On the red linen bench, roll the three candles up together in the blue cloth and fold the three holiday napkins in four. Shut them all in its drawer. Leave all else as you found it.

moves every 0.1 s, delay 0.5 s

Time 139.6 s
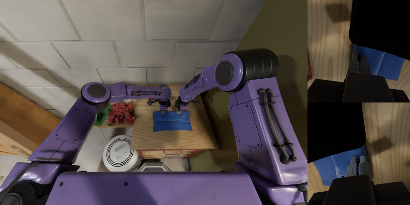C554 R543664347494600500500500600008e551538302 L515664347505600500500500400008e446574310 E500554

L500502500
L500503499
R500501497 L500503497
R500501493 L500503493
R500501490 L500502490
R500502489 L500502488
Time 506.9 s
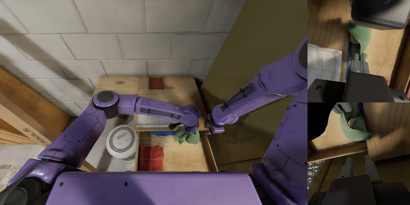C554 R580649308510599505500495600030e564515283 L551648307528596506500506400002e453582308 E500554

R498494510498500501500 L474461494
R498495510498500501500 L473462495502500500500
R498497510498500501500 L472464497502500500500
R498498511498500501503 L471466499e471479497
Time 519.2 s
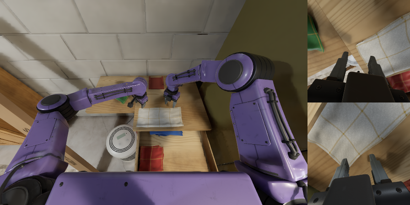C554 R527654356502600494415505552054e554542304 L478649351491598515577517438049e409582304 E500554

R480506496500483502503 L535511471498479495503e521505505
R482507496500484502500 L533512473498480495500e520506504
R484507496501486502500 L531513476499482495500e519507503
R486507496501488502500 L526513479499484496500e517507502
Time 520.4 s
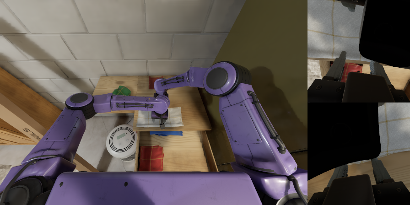C554 R510660354500600495400500506057e549550307 L508660326500600506600501494058e427586309 E500554

R500512500 L500511500e500508498
R500508500 L500507500e499507498
hold
hold
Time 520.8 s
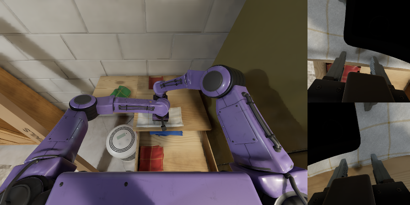C554 R509664353500600494400500504057e548553307 L508664326500600505600500496058e428588308 E500554

hold
L500500500500500500497
R500501499 L500501500500500500496
R500502499 L500503500
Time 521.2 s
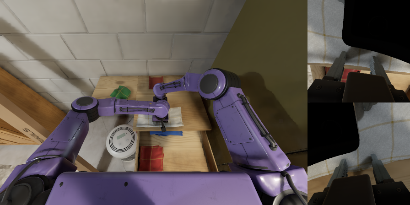C554 R509668354500600495400500504057e548556308 L508668326500600505600500496058e429591308 E500554

R500504499 L500504500500500500503
R500504500 L500504500
R500504500 L500503500
R500505500 L500504500
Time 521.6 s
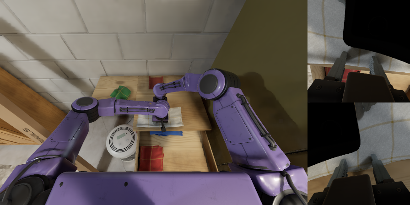C554 R509668354500600495400500504057e548556308 L508668326500600505600500496054e429591308 E500554

R500504500
R500503500500500500493 L500503500500500500492
hold
hold
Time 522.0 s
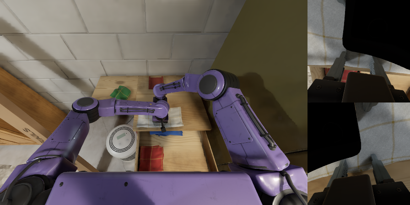C554 R509669354500600495400500504057e547557308 L508669326500600505600500496057e429592308 E500554

hold
R501504500499500500494 L500504501500500500494
hold
R501503500499500500493 L500503501500500500493
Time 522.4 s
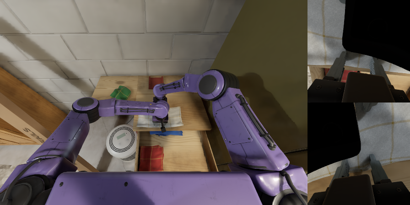C554 R509669354500600496400500504050e547557308 L508669326500600506600500496050e429592308 E500554

hold
R500503500499500500493 L500503500500500500494
hold
R500504500500500500493 L500503500500500500493
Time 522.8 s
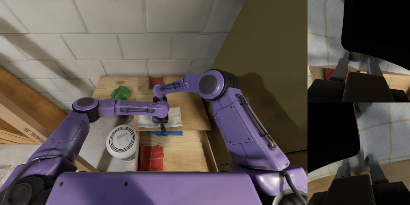C554 R509669354500600496400500504044e547557309 L509669326500600506600500496044e429592308 E500554

hold
R501503500500500500493 L500504501500500500493
R501503500499500500500
R501503500499500500494 L500503501500500500494
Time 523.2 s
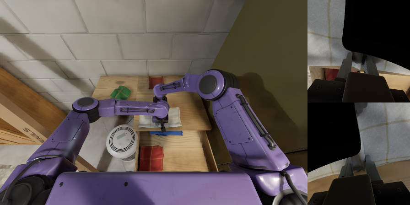C554 R509669354500600495400500504031e548557308 L509669326500600506600500496031e429592308 E500554

hold
R500504500499500500495 L500503500500500500495
hold
R501504500499500500495 L500503500500500500495
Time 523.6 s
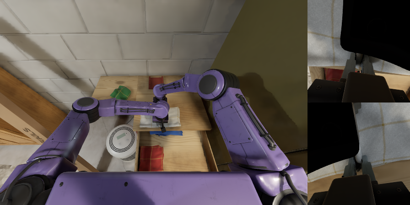C554 R509669354500600496400500504018e548556309 L509669326500600506600500496018e429592308 E500554

L500504501499500500495
R501503500
hold
L500503500
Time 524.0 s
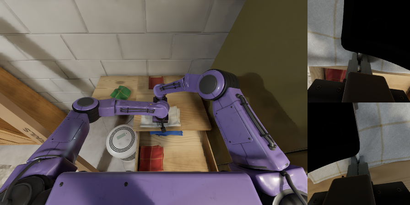C554 R509669354500600495400500504006e548557309 L509669326500600506600500496010e429591308 E500554

R500504501
hold
hold
hold
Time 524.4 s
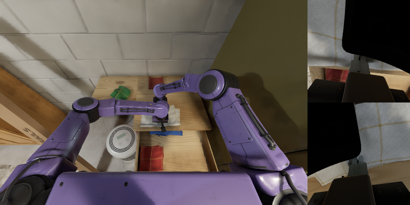C554 R509669354500600495400500504002e548557309 L509669326500600505600500496003e429592308 E500554

L500504501
R501503500
hold
hold
R501504501 L500503500
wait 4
L500504501
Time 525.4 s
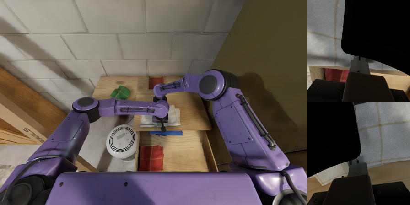C554 R509669354500600495400500504002e548557309 L509669326500600505600500496003e429591308 E500554

R500503500
hold
hold
R501504501 L499503500
hold
hold
L500504501
hold
R501503501
hold
hold
R500504500
L500503500
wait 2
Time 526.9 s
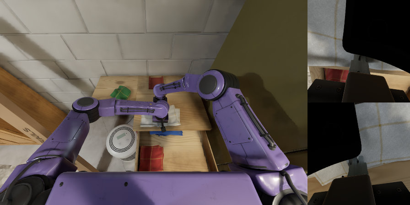C554 R509669354500600495400500504002e548557309 L509669326500600505600500496003e429591308 E500554

L499504501
R501503501
hold
hold
R500504501 L500503500
hold
L500504500
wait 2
R501503500
hold
R501504501
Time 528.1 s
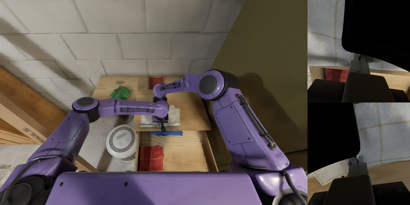C554 R509669354500600495400500504002e548557309 L509669326500600505600500496003e429591308 E500554

hold
L500503500
hold
hold
L500504501
R500503500
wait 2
R501500501 L499500500
R501496501 L499496500
R501491501 L499491500
R500486501 L500485500
R500482500 L500482500
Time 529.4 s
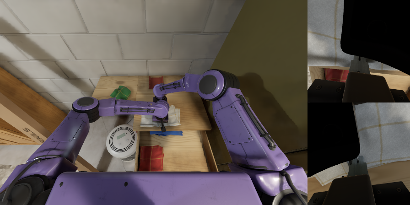C554 R509669354500600495400500504002e548557309 L509669326500600505600500496003e429591308 E500554

R501480500 L500480499e498490502
R501479500 L500479499e498490502
R501478500 L500477500e498489502
R501476500 L500474500e498487502
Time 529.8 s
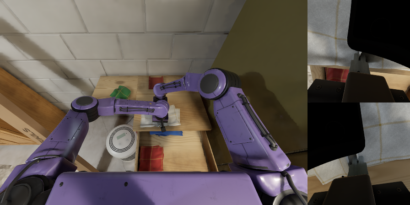C554 R509667353500600495400500504002e548556307 L508667326500600505600500496003e429590308 E500554

R501472500 L500471500e497484502
R501467500500501500500 L500467499500501501500e496481502
R501463500 L500463499e497480502
R501460500500502500500 L500461499500502500500
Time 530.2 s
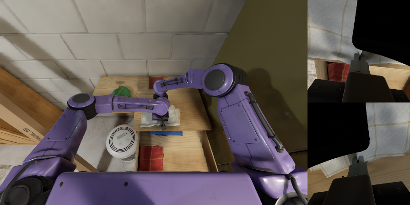C554 R510660354500600495400500504002e549551307 L508661326500600505600500496003e428586309 E500554

R501459500 L499460500500502500500
R502461500500502500500 L500462500500502500500
R502465499499502500500e505486493 L499465500500503501500e499480500
R503472499499503500500e505485491 L500472499500503501500e499486500
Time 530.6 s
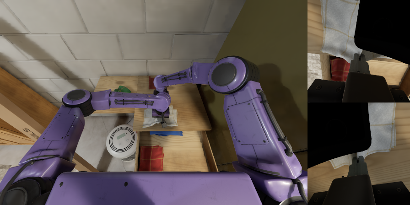C554 R510649354500600495400500505002e551543304 L508649326500600505600500495003e427580310 E500554

R503479499499504500500e504488493 L500479499500504500500
R505486499500505500500 L500486499500505500500
R507492497500507500500 L501492498500507500500
R510495494500511500500 L501495497500511500500
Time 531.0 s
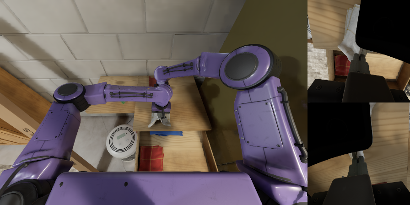C554 R511637354499600495400500507002e553537301 L508637326500600505600500493003e426574310 E500554

R514496490500514500500 L502497496500514500500
R518497487500518500500 L503497495501518500500e499505500
R520498485500520500500 L503498493501520500500e498509500
R522498483500522500500 L503498492501522500500
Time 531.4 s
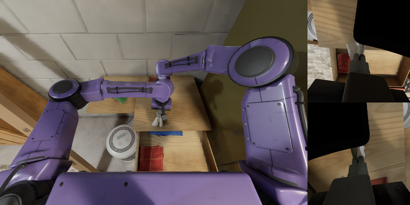C554 R512630353499600495401500512002e555532299 L508630326501600506599500488003e425570310 E500554

R523497483500523500500 L503497493501523500500
R523498482499524500500 L503498493501523500500
R523498483499523499500 L503498493501522499500e499508500
R521499484499521499500e504486486 L503499493501521499500e498510500
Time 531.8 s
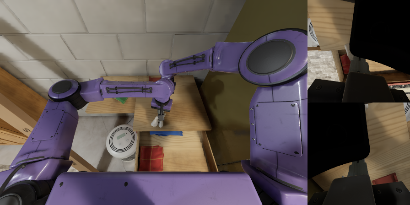C554 R516629350498600495404499528002e557528296 L509629324502600506596500471003e425570310 E500554

R519499485500519500500 L503499494501519500500e500508500
R515498488500515500500 L503498495501515500500e501505500
R512500490500512500500 L502500495500512500500
hold
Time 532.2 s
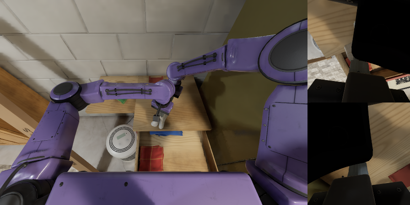C554 R524628344496600496415499553002e560522291 L510628322504600506585500447003e424572310 E500554

R504500498 L500500499500504500500
hold
hold
hold
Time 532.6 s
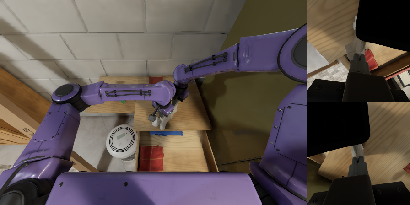C554 R530627339496600497428499570002e562517286 L511627320506600506572501430003e424574310 E500554

R500500500500501500500
hold
hold
hold
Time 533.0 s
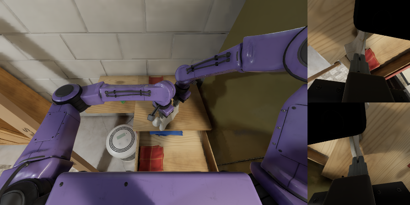C554 R531627338496600497431500573002e563516285 L511627319506600506568500427003e424575309 E500554

hold
hold
hold
hold
